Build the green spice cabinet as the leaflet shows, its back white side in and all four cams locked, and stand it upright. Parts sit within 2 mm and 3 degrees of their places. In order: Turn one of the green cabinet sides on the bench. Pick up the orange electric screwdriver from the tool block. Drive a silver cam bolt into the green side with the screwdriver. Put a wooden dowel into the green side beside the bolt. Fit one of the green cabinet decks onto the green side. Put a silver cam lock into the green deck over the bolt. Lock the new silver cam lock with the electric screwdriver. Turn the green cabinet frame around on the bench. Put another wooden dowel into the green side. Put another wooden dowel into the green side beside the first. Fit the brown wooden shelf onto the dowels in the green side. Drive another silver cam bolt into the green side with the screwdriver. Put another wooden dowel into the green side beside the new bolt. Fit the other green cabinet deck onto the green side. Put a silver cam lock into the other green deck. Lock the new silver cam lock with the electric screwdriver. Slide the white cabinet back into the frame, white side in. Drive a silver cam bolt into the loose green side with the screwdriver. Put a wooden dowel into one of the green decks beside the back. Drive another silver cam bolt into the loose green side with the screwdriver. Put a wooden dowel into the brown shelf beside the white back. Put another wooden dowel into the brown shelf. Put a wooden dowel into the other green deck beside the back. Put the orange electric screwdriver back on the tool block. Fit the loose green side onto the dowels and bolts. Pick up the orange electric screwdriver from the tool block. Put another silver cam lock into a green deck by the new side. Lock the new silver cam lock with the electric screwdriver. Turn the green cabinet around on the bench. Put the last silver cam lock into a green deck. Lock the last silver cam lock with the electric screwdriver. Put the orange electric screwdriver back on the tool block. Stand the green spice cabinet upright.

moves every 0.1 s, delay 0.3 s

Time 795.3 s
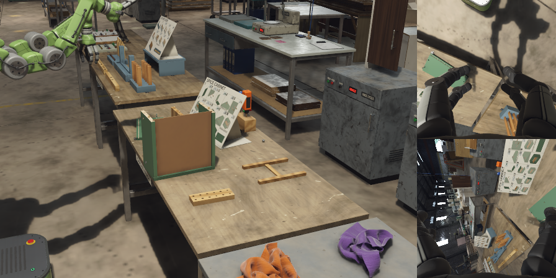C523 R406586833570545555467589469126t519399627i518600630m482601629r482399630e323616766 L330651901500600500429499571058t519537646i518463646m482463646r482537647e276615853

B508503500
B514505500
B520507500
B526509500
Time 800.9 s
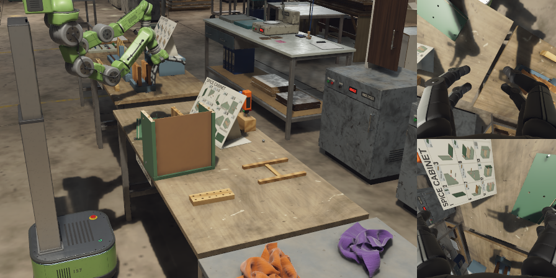C523 R441668882540589521416545471126t518402630i518598631m482598631r482402631e372650820 L403651964499600500429499571058t519537646i518463646m482463646r482537647e348615916

R479547491496504510500
R479546491496505510500
R478546491496505511500
R478546491496505511500
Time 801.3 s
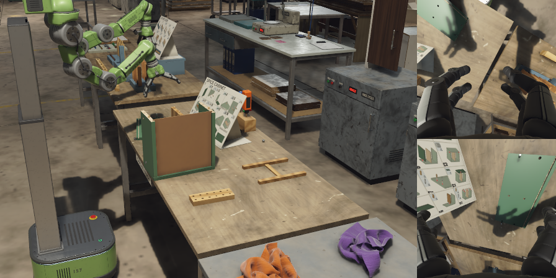C523 R432689878527596513408529475126t518402630i518598631m482598631r482402631e367656817 L403651964499600500429499571058t519537646i518463646m482463646r482537647e348615916

R479546491496505510500
R481543491497505509500
R483537492497504508500
R487526494498503506500
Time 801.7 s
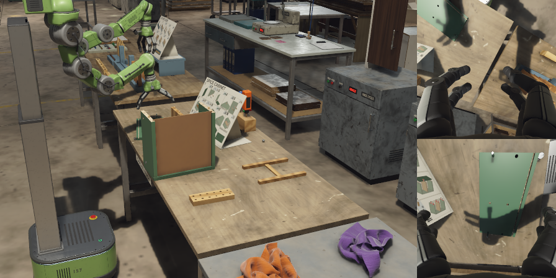C523 R422710875511599505403512481126t518402630i518598631m482598631r482402631e365660814 L403651964499600500429499571058t519537646i518463646m482463646r482537647e348615916

R492515496499501503500
R496507497
hold
hold
